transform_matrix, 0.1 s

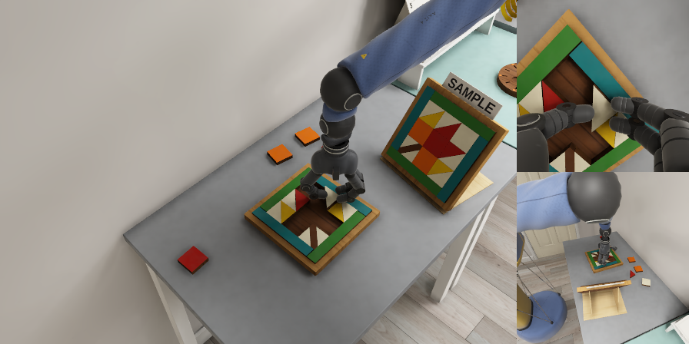R 708 -193 34, 0 -1 -100, -70 -72 0, 21, tips 0 -23 159, 15 20 160, -15 20 160. Base. Camera 203 461 1045, 52 -43 -74, -68 -73 -6
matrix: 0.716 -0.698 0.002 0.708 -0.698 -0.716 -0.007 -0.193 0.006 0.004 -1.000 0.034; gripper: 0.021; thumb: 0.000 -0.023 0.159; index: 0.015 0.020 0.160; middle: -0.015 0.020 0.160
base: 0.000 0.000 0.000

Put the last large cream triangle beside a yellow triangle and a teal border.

matrix: 0.716 -0.698 0.002 0.708 -0.698 -0.716 -0.006 -0.193 0.006 0.003 -1.000 0.029; gripper: 0.006; thumb: 0.000 -0.020 0.157; index: 0.015 0.017 0.159; middle: -0.015 0.017 0.159
